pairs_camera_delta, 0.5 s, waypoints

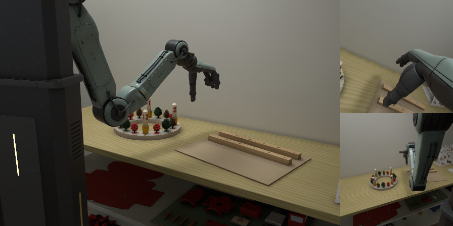R 146 -92 1436, 20 88 43, 72 -43 55, 115, tips 19 -13 147, 31 126 149, 8 125 150, -13 48 80. Base. Camera 506, 1 -96 -26

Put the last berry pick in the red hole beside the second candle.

done
